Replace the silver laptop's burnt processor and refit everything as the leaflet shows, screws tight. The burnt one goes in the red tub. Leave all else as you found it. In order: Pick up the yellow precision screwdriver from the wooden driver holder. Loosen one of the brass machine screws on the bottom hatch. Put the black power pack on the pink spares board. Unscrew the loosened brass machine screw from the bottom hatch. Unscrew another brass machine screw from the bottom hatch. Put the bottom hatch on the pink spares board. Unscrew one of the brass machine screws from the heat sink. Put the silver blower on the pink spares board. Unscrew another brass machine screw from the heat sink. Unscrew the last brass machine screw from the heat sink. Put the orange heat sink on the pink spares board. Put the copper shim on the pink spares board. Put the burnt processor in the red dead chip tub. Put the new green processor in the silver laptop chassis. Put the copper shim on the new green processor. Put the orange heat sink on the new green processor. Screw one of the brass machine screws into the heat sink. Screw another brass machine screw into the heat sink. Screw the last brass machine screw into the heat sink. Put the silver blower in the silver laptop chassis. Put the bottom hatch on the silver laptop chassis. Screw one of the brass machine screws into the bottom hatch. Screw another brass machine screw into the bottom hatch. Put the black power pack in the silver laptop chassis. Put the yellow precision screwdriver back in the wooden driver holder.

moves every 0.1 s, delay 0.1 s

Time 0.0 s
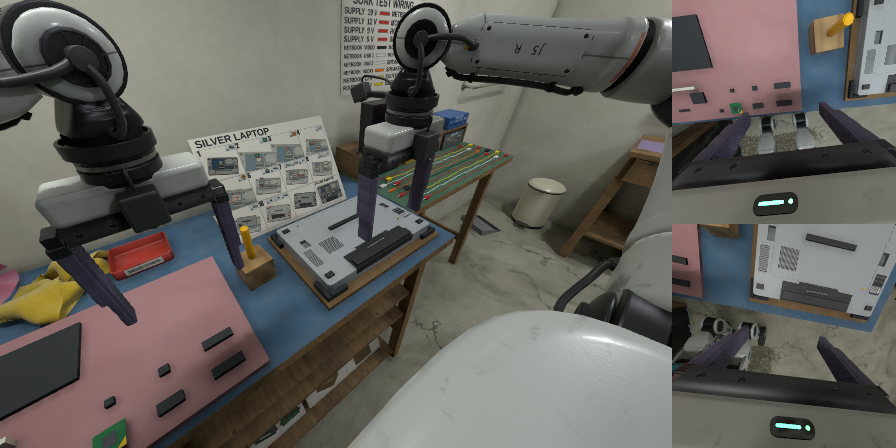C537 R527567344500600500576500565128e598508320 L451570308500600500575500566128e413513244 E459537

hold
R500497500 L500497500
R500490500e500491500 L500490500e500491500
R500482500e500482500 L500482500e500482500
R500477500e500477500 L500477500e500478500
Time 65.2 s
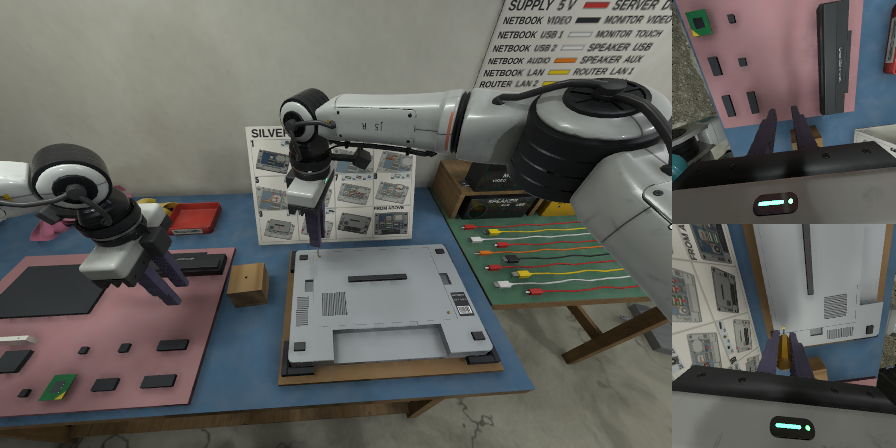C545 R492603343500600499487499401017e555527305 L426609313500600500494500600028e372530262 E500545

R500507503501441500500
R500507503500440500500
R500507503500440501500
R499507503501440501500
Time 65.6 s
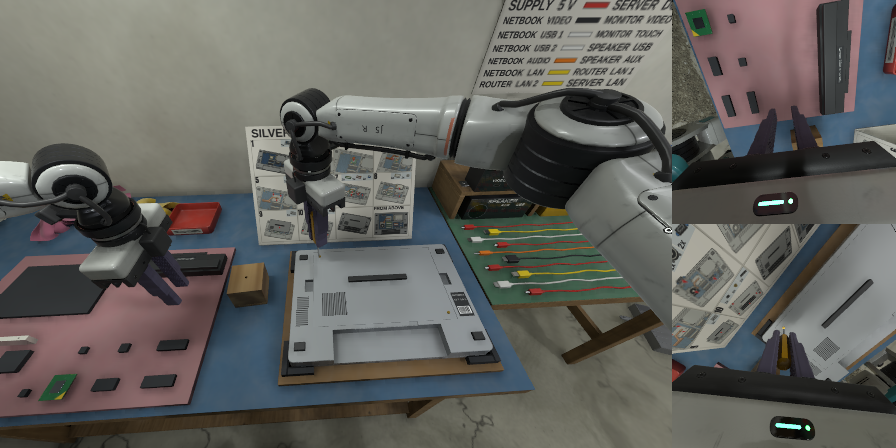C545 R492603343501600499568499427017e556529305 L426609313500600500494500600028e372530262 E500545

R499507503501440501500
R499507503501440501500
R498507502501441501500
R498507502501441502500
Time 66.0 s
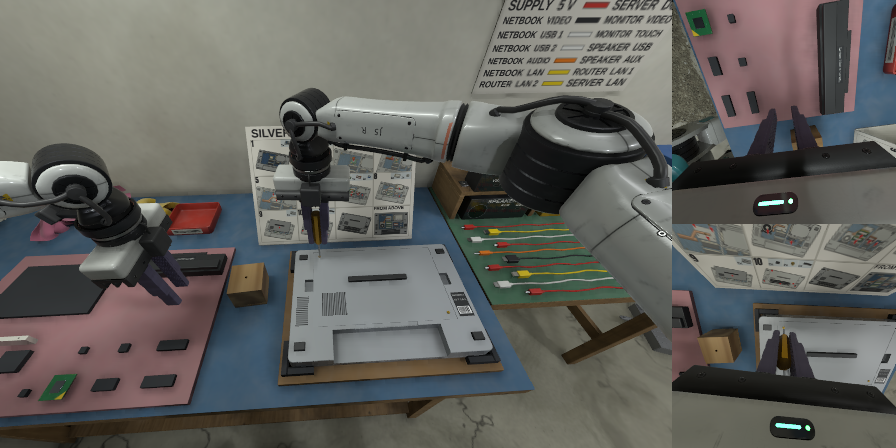C545 R492603343501600499600499507017e556530305 L426609313500600500494500600028e372530262 E500545

R498507502500444502500
R498507502500464501500
R498507501501487501500
hold
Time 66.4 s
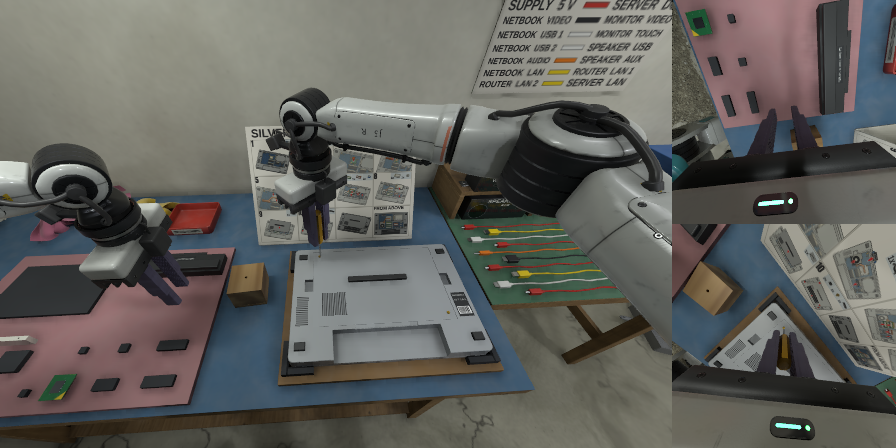C545 R492603343501600499570500572017e555531305 L425609313500600500494500600028e372530262 E500545

hold
hold
hold
R498501502e500496500
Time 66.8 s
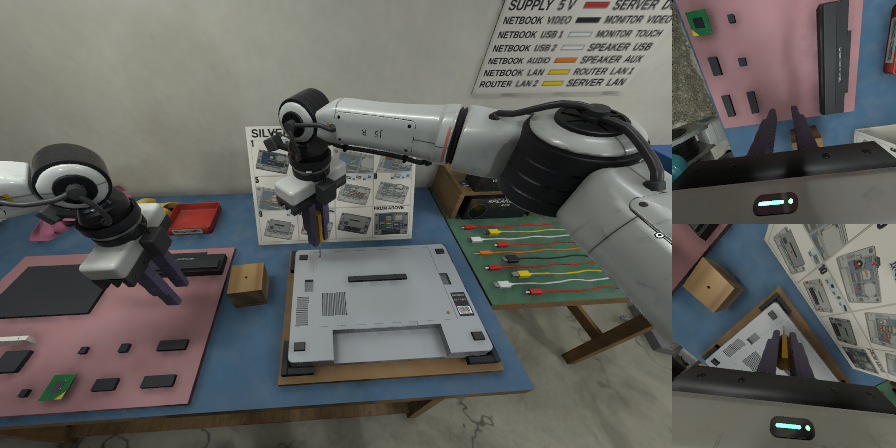C545 R492603343501600500569499573017e556531305 L426609313500600500494500600028e372530262 E500545

R497496502500503501500e500495499
R499494501500524501500e500495500
R500496500500547500500
R501499500501557500500
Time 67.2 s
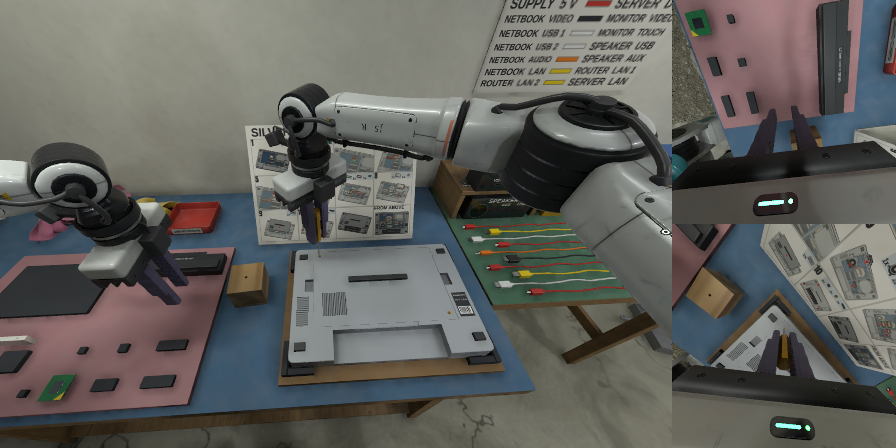C545 R492601343500600500579500561017e556529305 L426608313500600500494500600028e372529261 E500545

R500500500500559500500
R500500500500559500500
R500500500500559500500
R501500500500559500500
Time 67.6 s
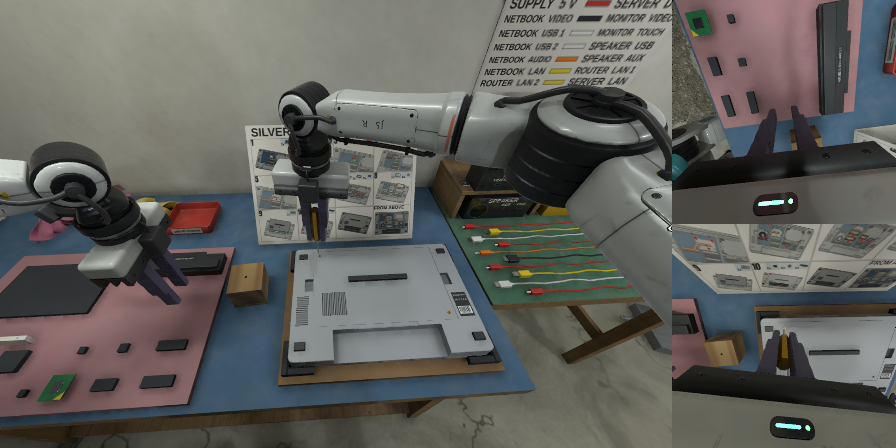C545 R492601343500600500598500478017e556528304 L426608313500600500494500600028e372529261 E500545

R501500500500559500500
R500500500501559500500
R500500500501559500500
R500500500500559500500
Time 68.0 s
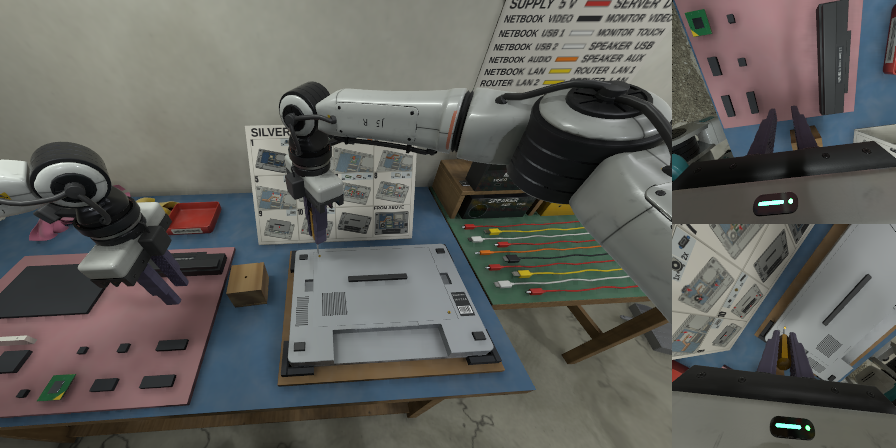C545 R492601343500600500544500410017e556526304 L426608313500600500494500600028e372529261 E500545

R500500500500559501500e499491499
R499500499500559500500
R500500499500559500500
R500502500500559500500
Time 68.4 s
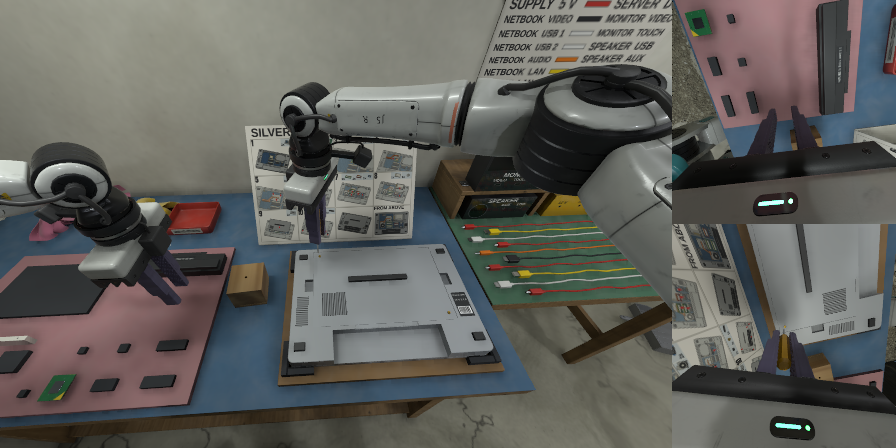C545 R492601343500600500458500409017e555524304 L426608313500600500494500600028e372530261 E500545

R500502500500555500500
R500504500501534500500
R499506500501508500500
R500506500500477500500
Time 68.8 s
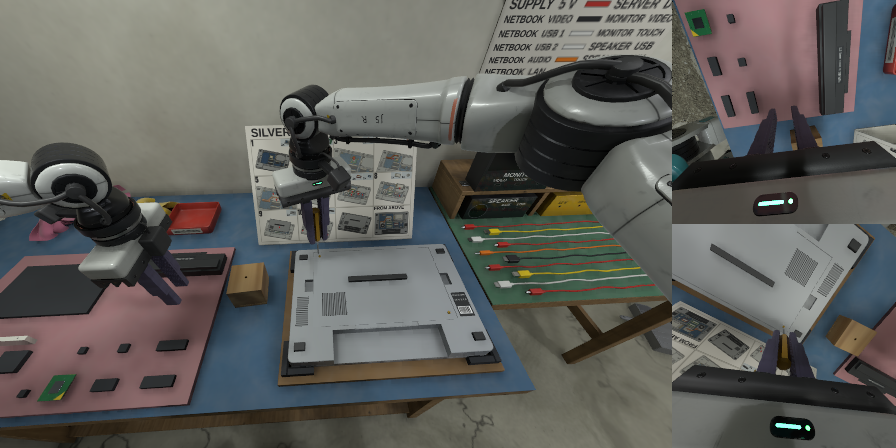C545 R492602343500600500408500461017e555522304 L426608313500600500494500600028e372530261 E500545

R500504500499453500500
R501502500500443500500
R500502500500441500500
R500502500500441500500
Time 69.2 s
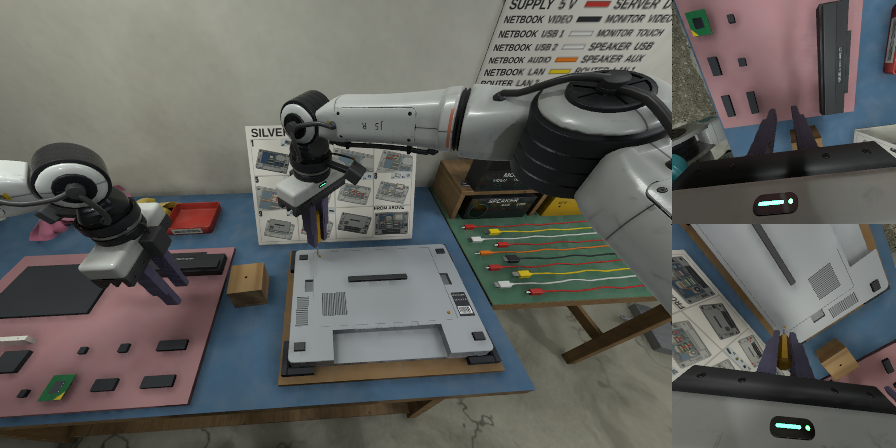C545 R492603343500600500443500418017e555525304 L426608313500600500494500600028e372530261 E500545

R500502500500441500500
R500502500500441500500
R500502500499441499500
R501502500499441499500
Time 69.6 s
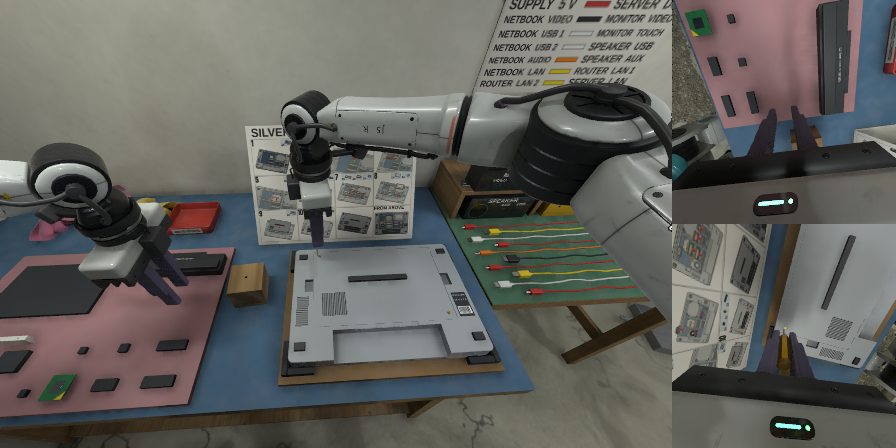C545 R492603343500600501529501404017e556527305 L426608313500600500494500600028e372530261 E500545

R500502500500441500500
R501502500500441500500
R500502500500441499500
R501502500500441499500e499501500
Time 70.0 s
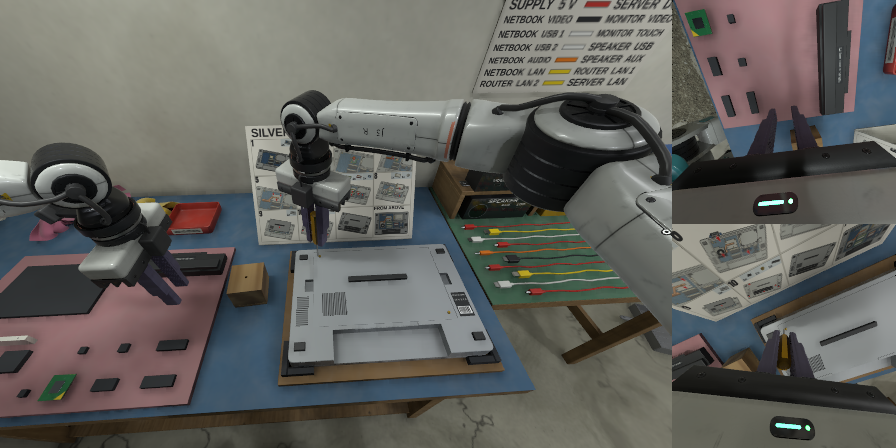C545 R491603343499600500593501462017e556530305 L426608313500600500494500600028e372530261 E500545

R501502500500441499500
R501502500500441499500
R502502500500445499500
R502502501500465499500
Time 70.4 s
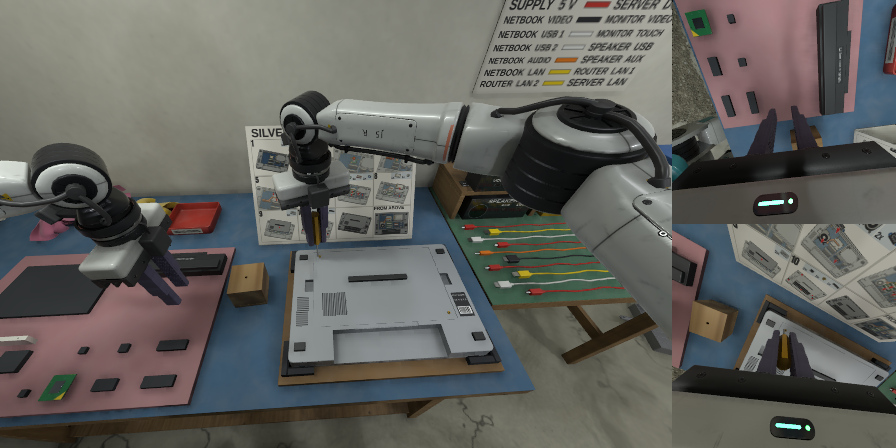C545 R491604343499600500587501549017e556530305 L426609313500600500494500600028e372530261 E500545

hold
hold
hold
R504496500
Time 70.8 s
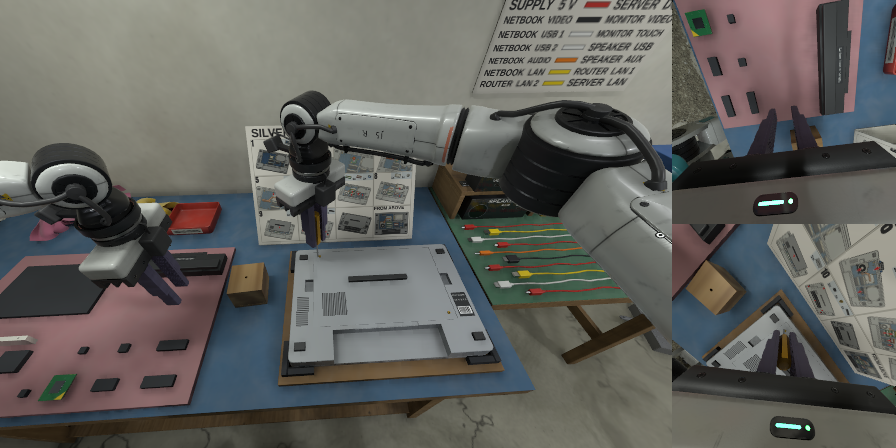C545 R491604343499600500568501573017e556531305 L426609313500600500494500600028e372530261 E500545

R505491500500504499500
R504491500500525499500
R501496500500548499500
R500499500500557499500
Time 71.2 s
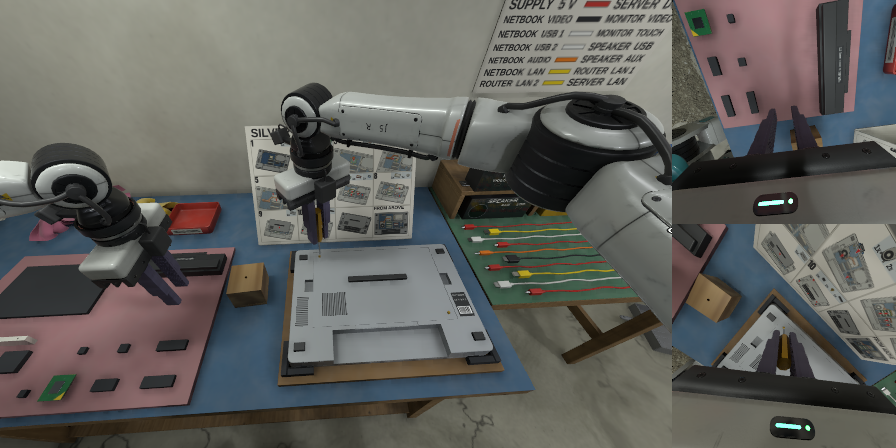C545 R492601343500600500585500553017e557530305 L426608313500600500494500600028e372530261 E500545

R500500500500558500500
R500500500500559500500e499494499
R501499500500559500500
R500499500500559501500
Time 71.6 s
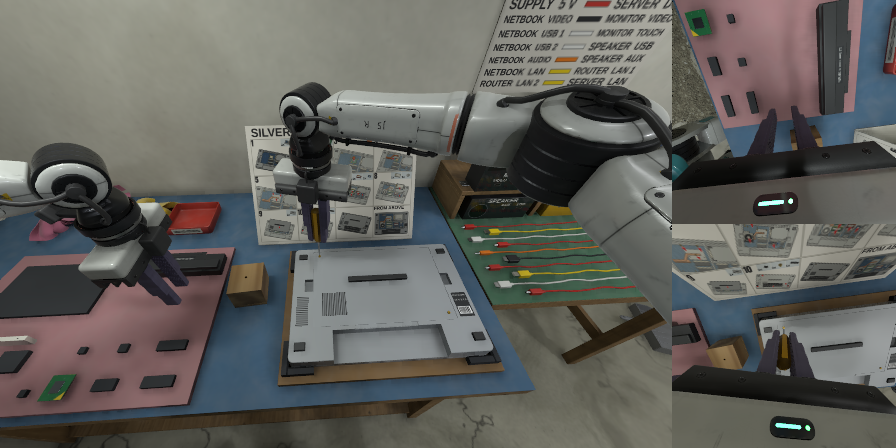C545 R492601343501600500595499468017e556528305 L426608313500600500494500600028e372529261 E500545

R500500500501559501500
R500500499500559500500
R500500499500559500500
R500500500500559500500
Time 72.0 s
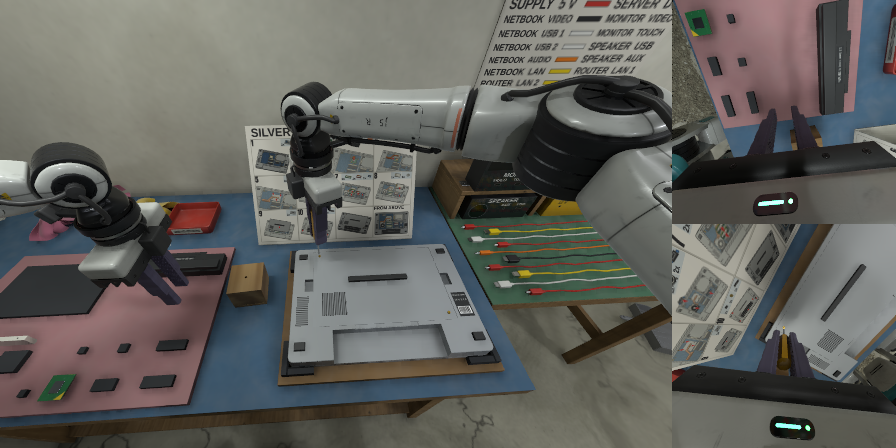C545 R492601343500600500535500406017e557526304 L426608313500600500494500600028e372529261 E500545

R500500500500559500500
R500500500500559500500e498491498
R500500500500559500500
R499501500500559500500
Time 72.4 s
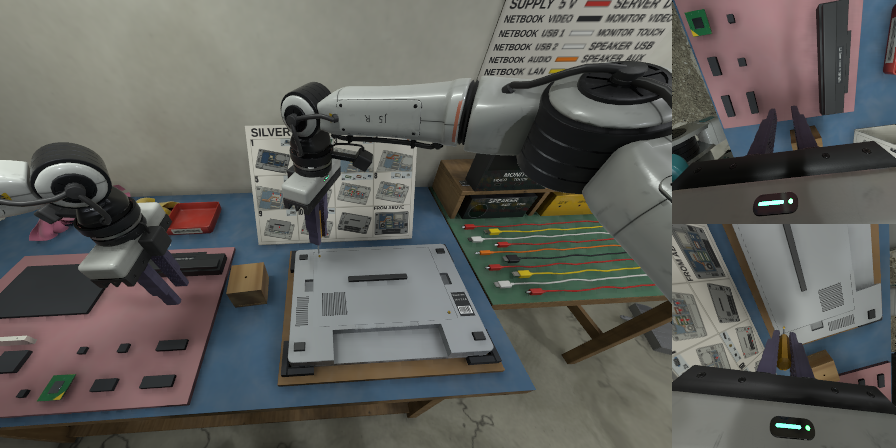C545 R492601343500600500449500414017e556523304 L426608313500600500494500600028e372529261 E500545

R500502500500555500500
R500503500501535500500
R500505500500508500500
R500505500500477499500
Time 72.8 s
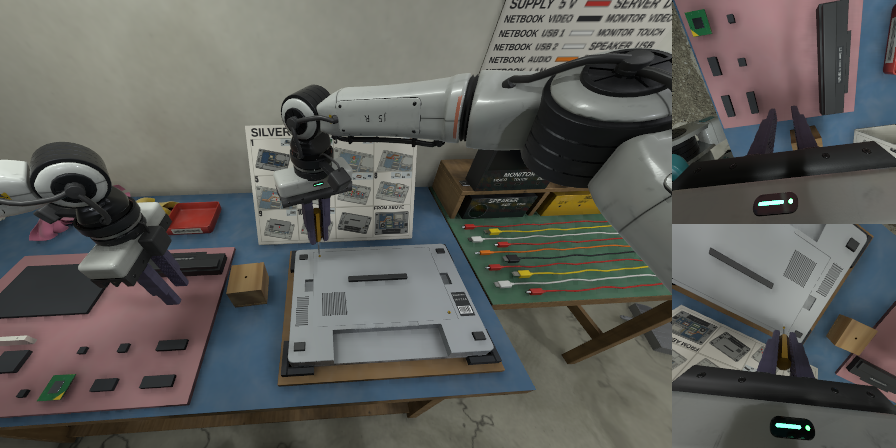C545 R492602343500600500408500462017e556521303 L426608313500600500494500600028e372529261 E500545

R500504501500453500500
R500504500500443500500
R499504500500440500500
R499504500500440500500
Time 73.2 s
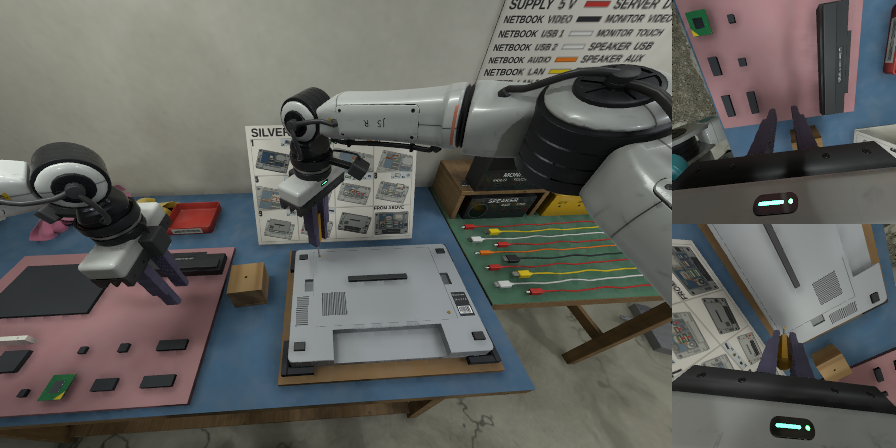C545 R492602343500600500452501412017e556524304 L426608313500600500494500600028e372529261 E500545

R500504500499440500500
R500504499499440500500
R501504499499440500500
R501504500499440500500
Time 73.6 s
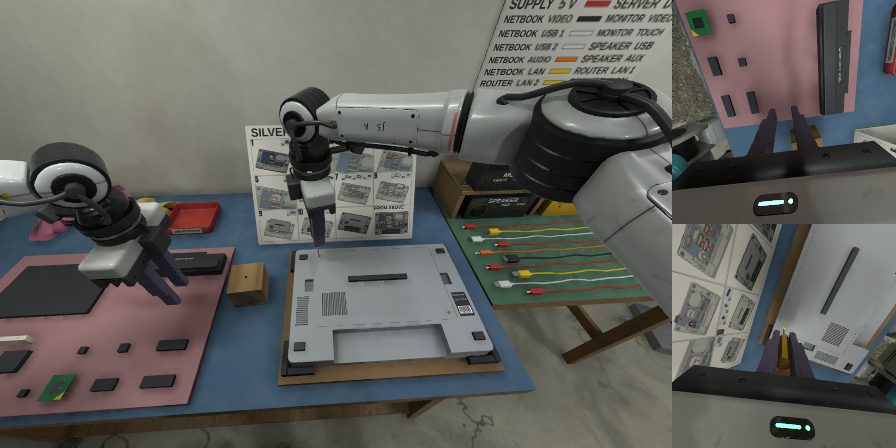C545 R492602343501600501539501408017e556526304 L426608313500600500494500600028e372529261 E500545

R502504500499440500500e501503501
R501504501499440500500
R501504501500440499500
R500504501500440499500
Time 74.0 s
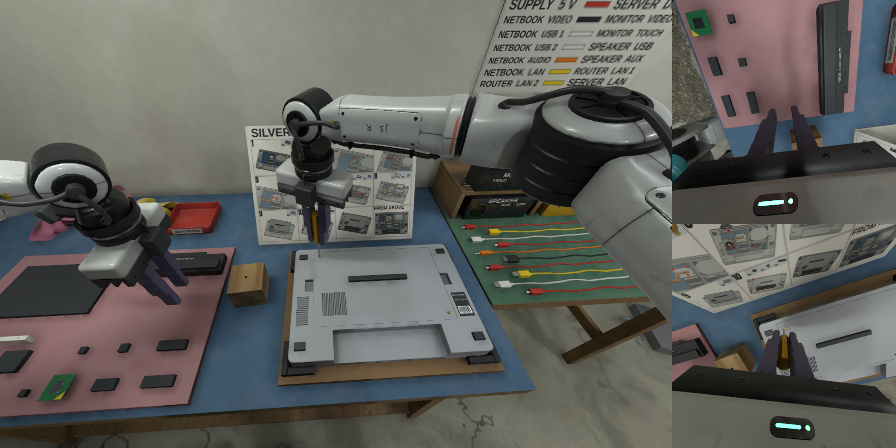C545 R492602343499600500593501462017e557528305 L426608313500600500494500600028e372530261 E500545

R499504501500440499500
R500504500500440500500
R500504500500444500500
R500504500500465500500
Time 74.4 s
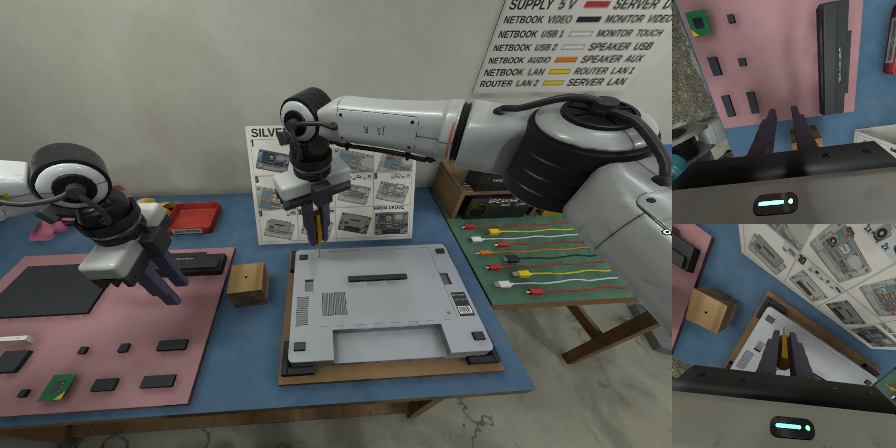C545 R492602343500600500582500557017e556530305 L426608313500600500494500600028e372530262 E500545

R500504500500487500500
hold
hold
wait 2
R500498500
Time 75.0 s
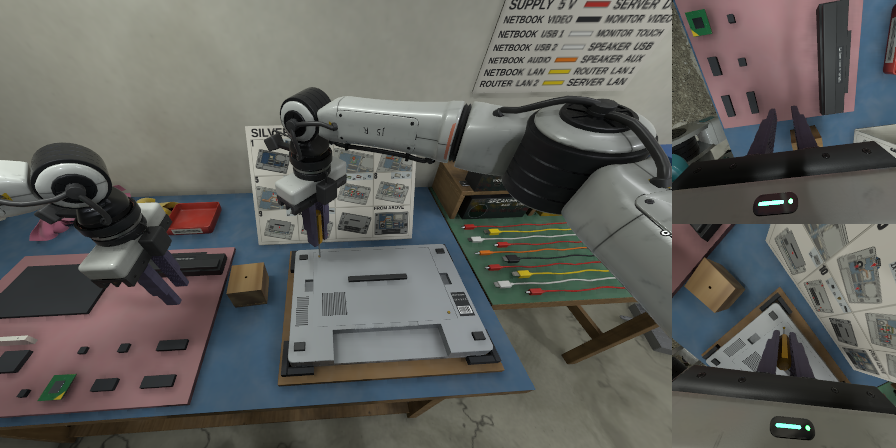C545 R492602343500600500568500573017e556530305 L426608313500600500494500600028e372530261 E500545

R501492500500504500500
R506490497501524500500
R511492494501546500500
R514494493500556500500e516489499
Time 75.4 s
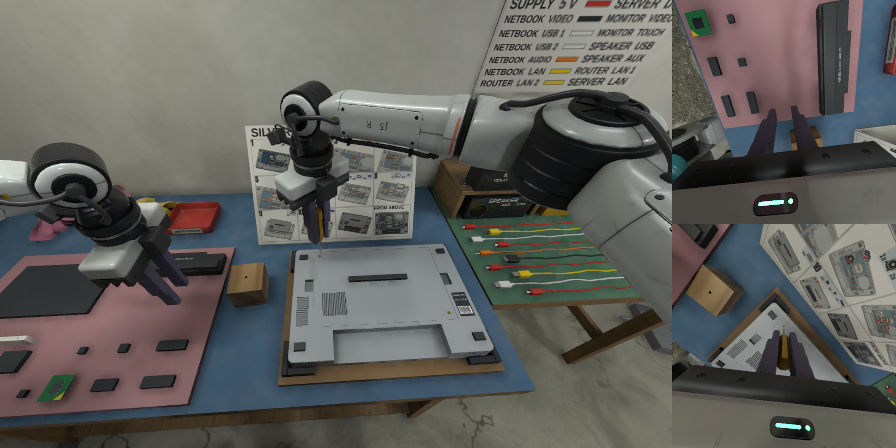C545 R493600342500600500579500561017e558529305 L426608313500600500494500600028e372529261 E500545

R516496491499558500500e519490498
R521497489499558500500e525490497
R527499486500558500500
R530499485500558500500
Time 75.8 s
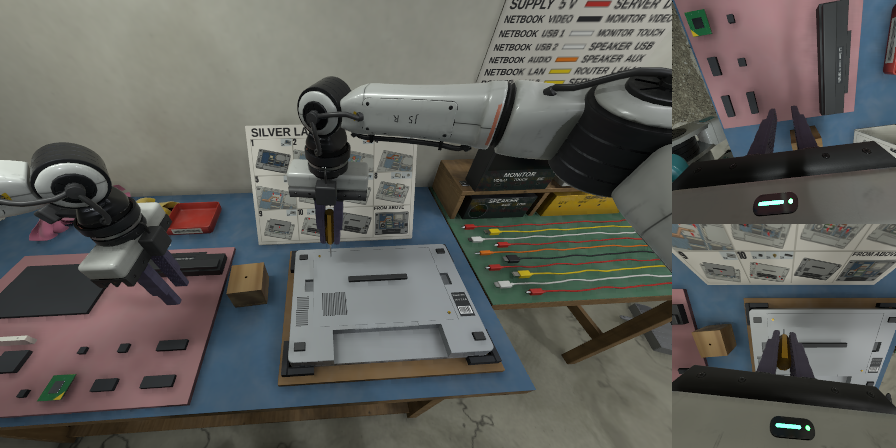C545 R501598338500600500598500480017e567524304 L426608313500600500494500600028e372529261 E500545

R529500484499558500500
R529500485499558500500
R529500485500558500500e529489490
R530500485500558500500e529487488
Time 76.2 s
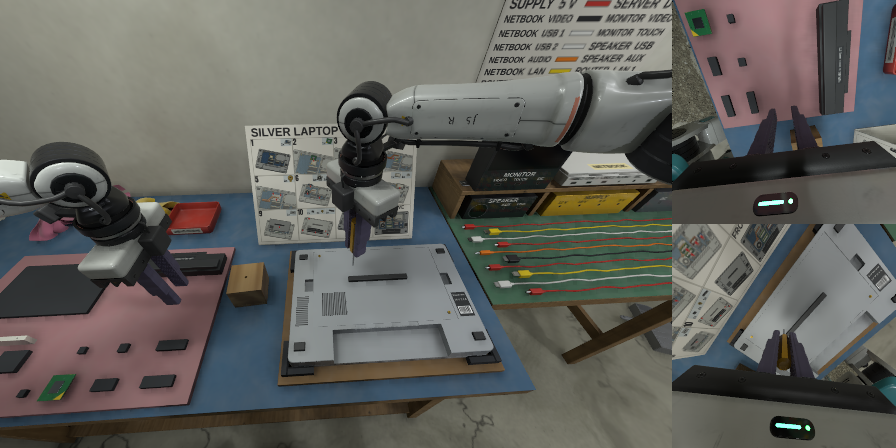C545 R513598331500600500548500412017e581520301 L426608313500600500494500600028e372529261 E500545

R530500484500558500500e528489487
R529500484499558500500e527491486
R529500484499558500500e527491484
R529500484500558500500
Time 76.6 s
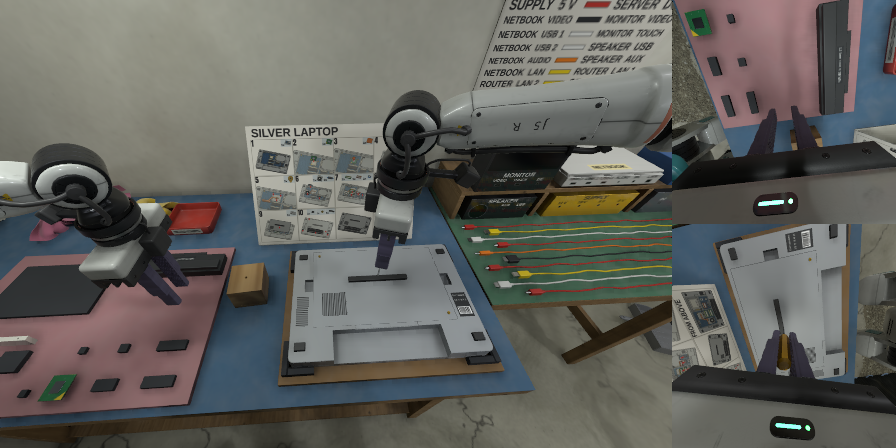C545 R526598325500600500463500407017e594516295 L426609313500600500494500600028e372530261 E500545

R529499485500558499500
R529499485499558500500
R529500485499558500500e523493480
R528500486500558499500e520492480
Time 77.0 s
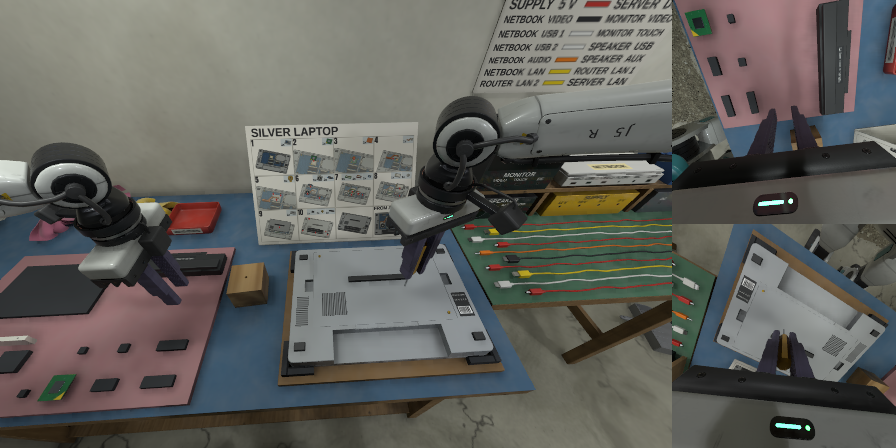C545 R539598318499600500405500469017e606513287 L426608313500600500494500600028e372530261 E500545

R525500487500558499500e519494481
R524500487499558499500e519497481
R522500488499558500500e516498482
R517501491500558500500e510497486
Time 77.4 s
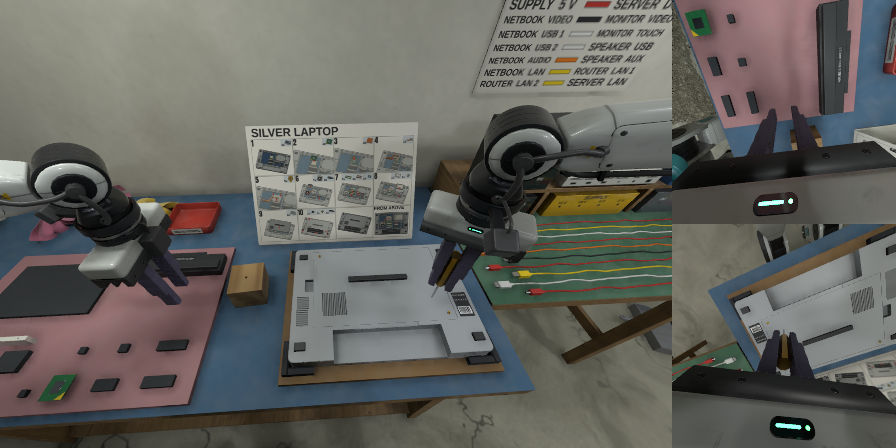C545 R551598312500600500416500554017e615510278 L426608313500600500494500600028e372530261 E500545

R512502494500557499500e507496490
R509504495499557499500e505497493
R508504495499554500500e503497494
R505502497500534500500
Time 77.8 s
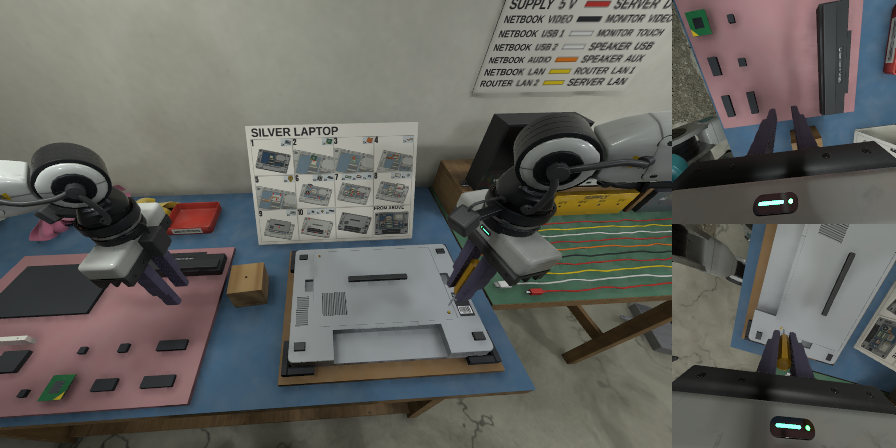C545 R557599309500600500487500599017e619509273 L426608313500600500494500600028e372530261 E500545

hold
hold
R500500500500500500500
hold
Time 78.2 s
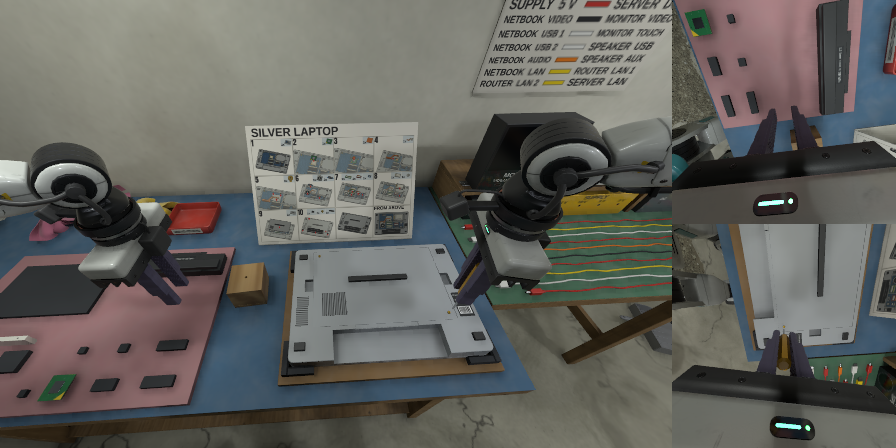C545 R558599308500600500517500599017e620509272 L426608313500600500494500600028e372529261 E500545

hold
hold
R500504501
R500507501
R500507500
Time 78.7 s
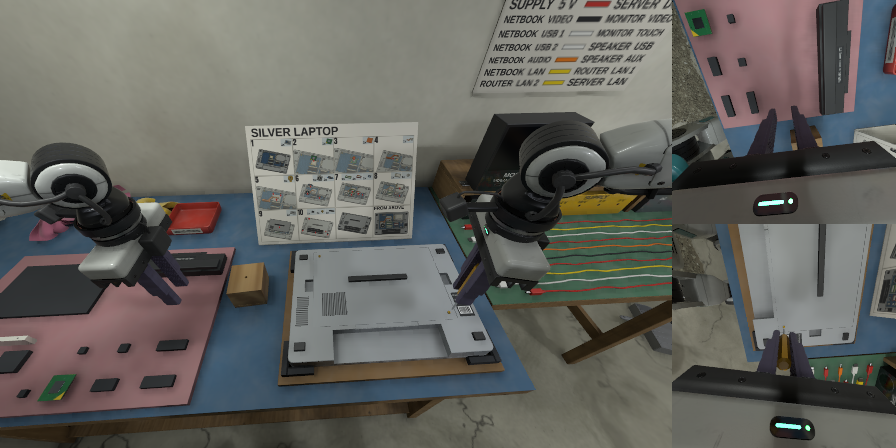C545 R558601308500600500517500599017e620509272 L426608313500600500494500600028e372529261 E500545

R500505500
R500503500
R499503500500496500500
R499504500500476500500
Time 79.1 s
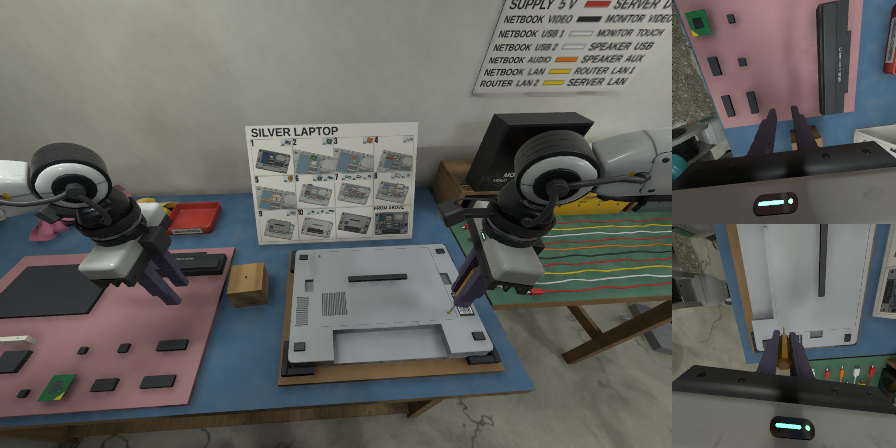C545 R558602308500600500517500599017e619510273 L426608313500600500494500600028e372530261 E500545

R500504500500454500500e505515502
R501503499500444500500
R501503500500441500500
R501503500500441500500
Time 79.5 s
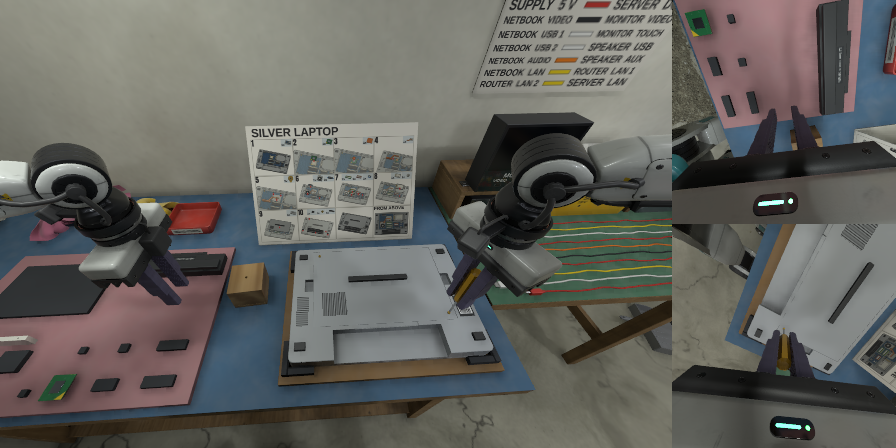C545 R558603308500600500451500587017e621514274 L426609313500600500494500600028e372530261 E500545

R501503500500441500500e502505500
R502503500500441500500
R502503500500441500500
R501503501500441500500e501504500
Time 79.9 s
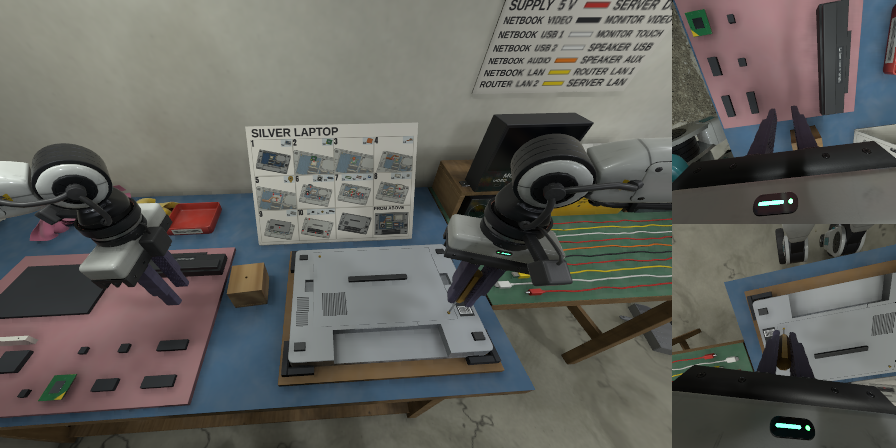C545 R558603308500600500401501517017e622516274 L426609313500600500494500600028e372530262 E500545

R501503501500441500500
R501503501500441501500
R501503501500441501500e503503498
R501503501500442501500
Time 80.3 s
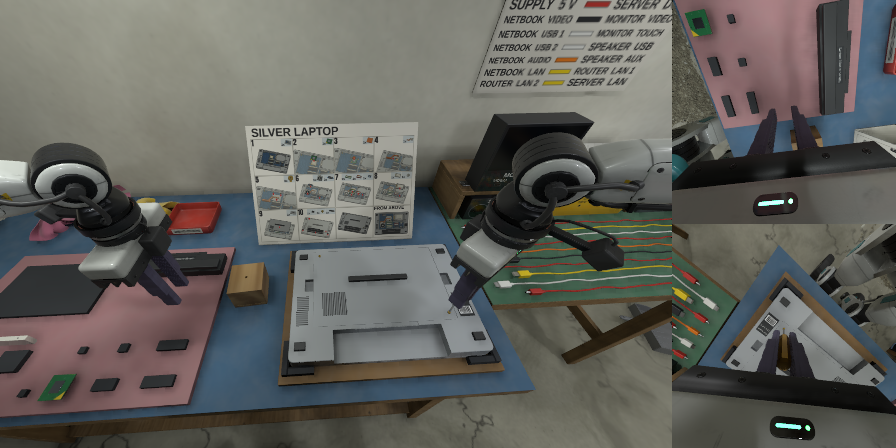C545 R558603308500600500425500434017e622518274 L426608313500600500494500600028e372530261 E500545

R500503501500442500500
R500503501500441500500e501503500
R500503501500441501500
R500503501500441501500
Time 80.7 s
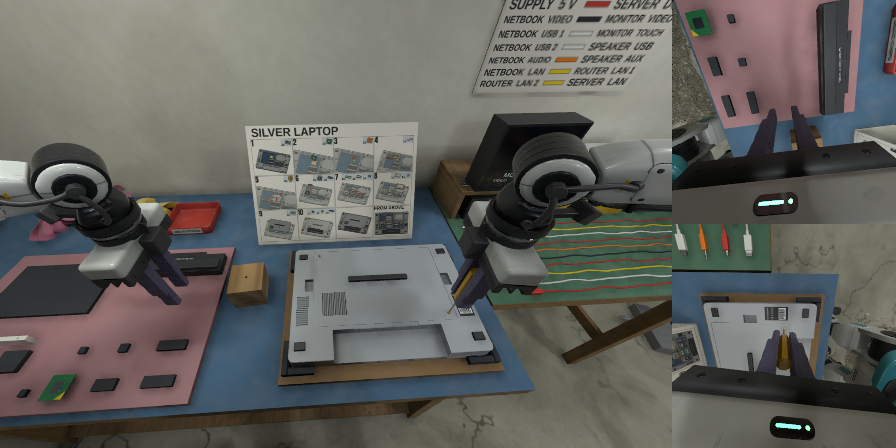C545 R559603308501600500504500400017e623519274 L426608313500600500494500600028e372529261 E500545

R500503501500441500500e500503501
R499503501500441500500
R499503501499441500500
R499503500499441500500e500502501
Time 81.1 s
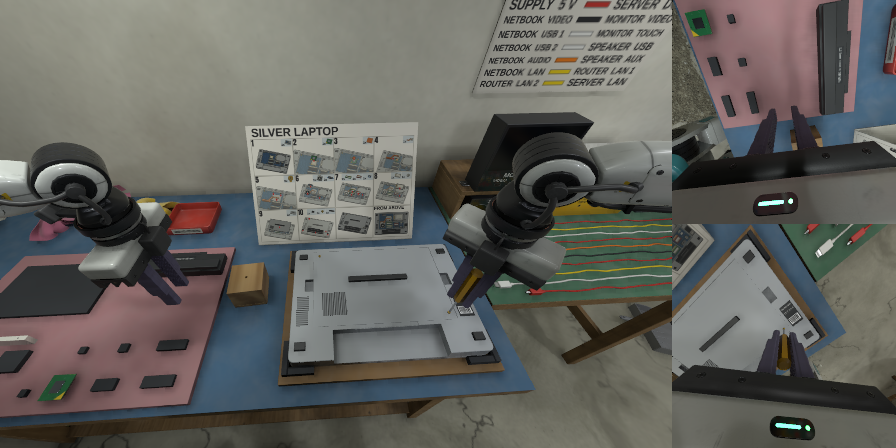C545 R558603309501600500580500440017e623520274 L426608313500600500494500600028e372530261 E500545

R500503500500441501500
R500503500500441501500
R500503500499441500500e499502502
R500503499500441499500
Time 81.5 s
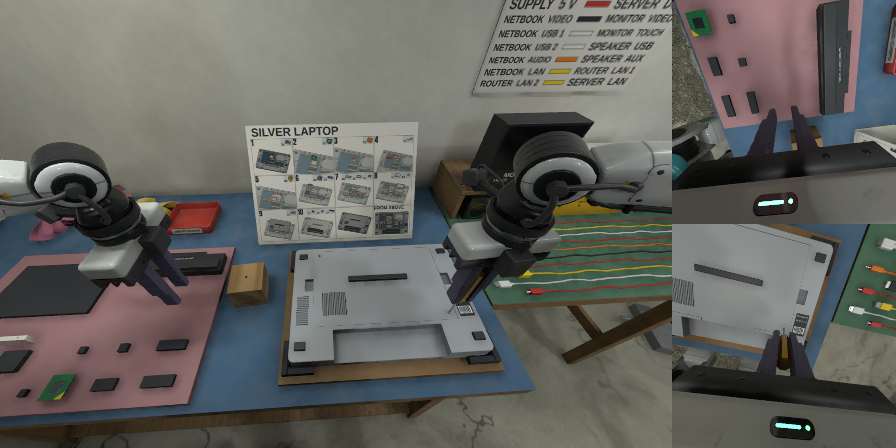C545 R558603309500600500597500524017e623522273 L426608313500600500494500600028e372530261 E500545

R500503499500446500500
R500503499500466500500
hold
R501503500
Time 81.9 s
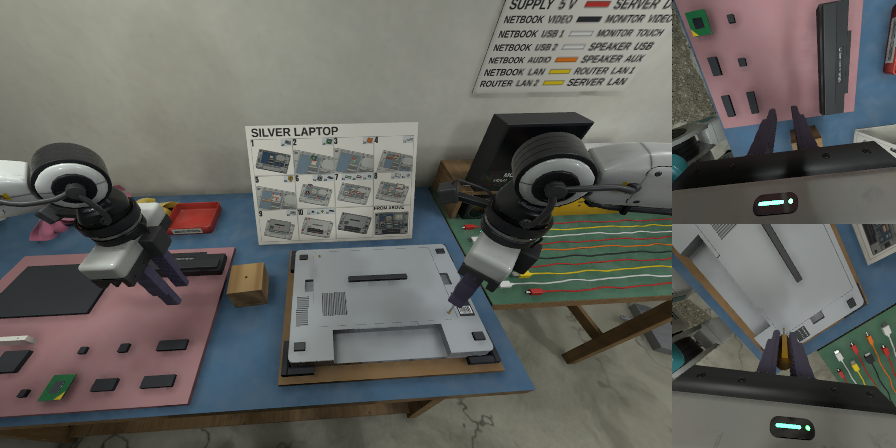C545 R558603308500600500564500577017e623523274 L426608313500600500494500600028e372530261 E500545

hold
hold
R500499500
R500495500500504500500
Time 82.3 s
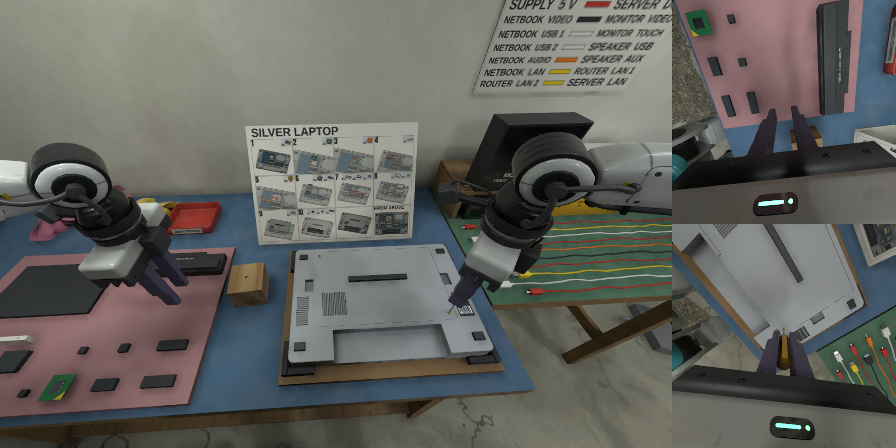C545 R558603308500600500564500577017e623523274 L426608313500600500494500600028e372530261 E500545

R500494501500524500500e498493500
R500497501500546500500e498493500
R500500500500557500500
R501500500500558500500
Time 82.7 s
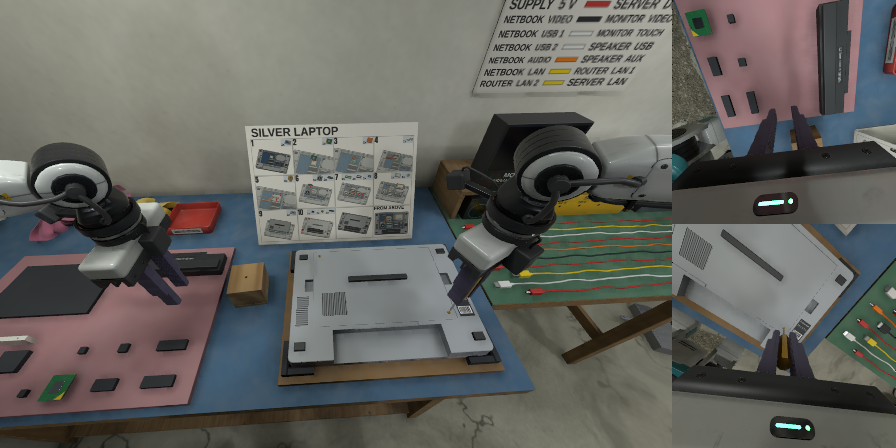C545 R558601309500600500592500540017e623521274 L426608313500600500494500600028e372529261 E500545

R501500500500558500500e500496499
R501500500500559500500
R501500500500559500500
R501500500500558500500e500496499
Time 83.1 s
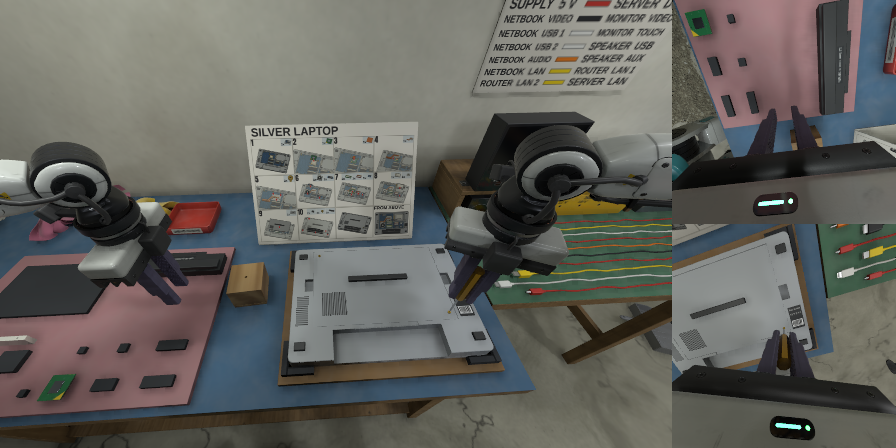C545 R558601309501600500589500454017e623520273 L426608313500600500494500600028e372529261 E500545

R500500500500558500500
R500499499500558500500
R500500499500559500500e501496498
R500500499501559500500
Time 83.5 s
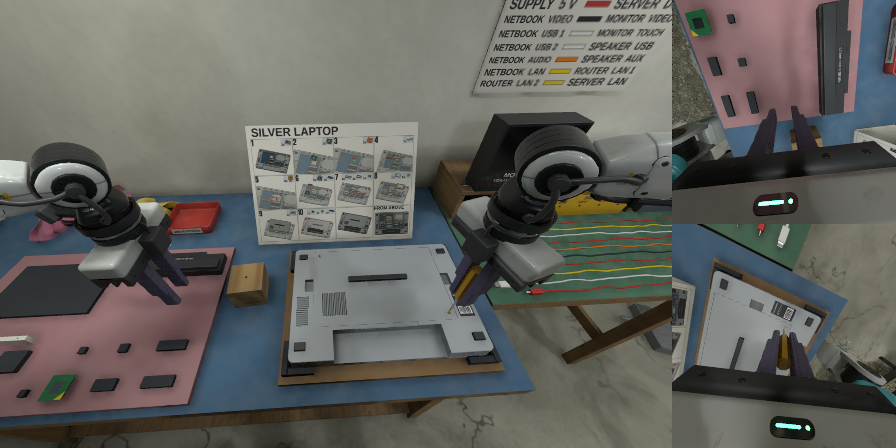C545 R558601308500600499521499402017e623519273 L426608313500600500494500600028e372529261 E500545

R499500499501558500500
R500500499500558500500e499495499
R500500500500559500500
R499500500501559500500
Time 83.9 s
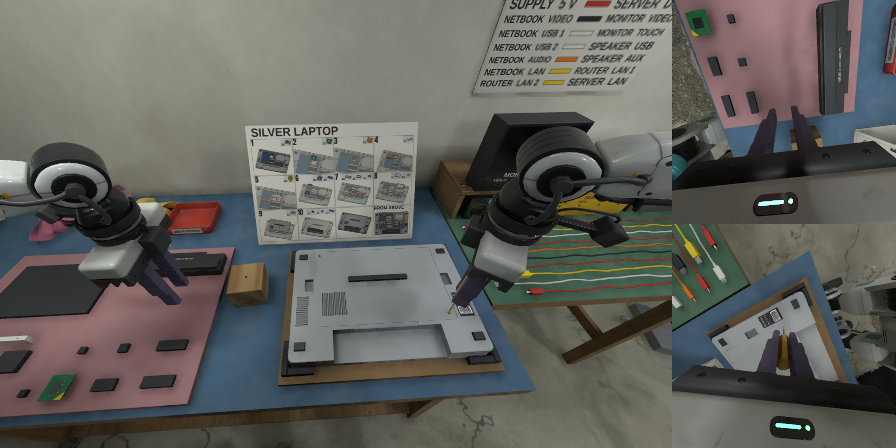C545 R558601308500600500437500422017e622517273 L426608313500600500494500600028e372529261 E500545

R499500500501558500500e498495500
R500500500500558500500
R500499500500559500500
R499500500500559500500e498495500
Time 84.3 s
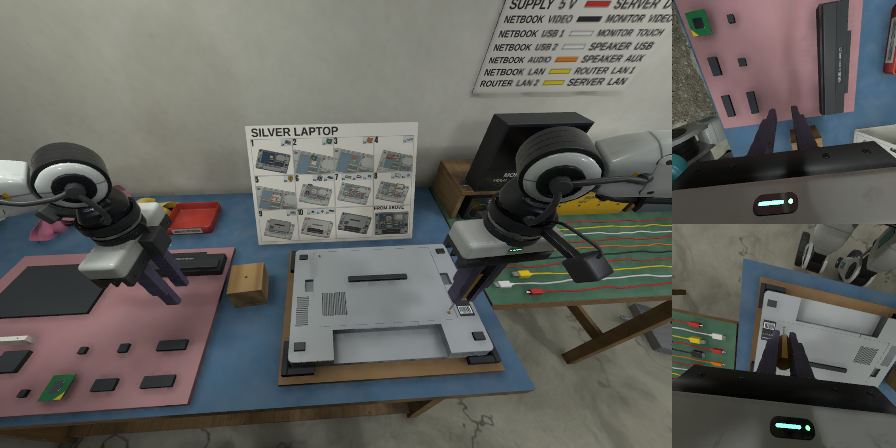C545 R558602308500600500400500499017e622515273 L426608313500600500494500600028e372529261 E500545

R499500500500558500500
R499500500500558500500
R500500500500559500500e496493501
R500500501500559500500
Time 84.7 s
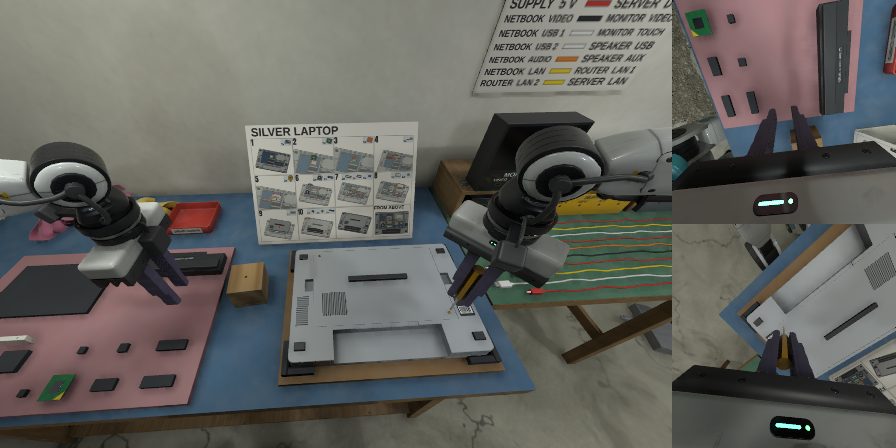C545 R558601308500600500428500569017e621513273 L426608313500600500494500600028e372529261 E500545

R500501501500558500500
R500503500500554500500
R500504500500534500500
R500504500500508500500e496497502
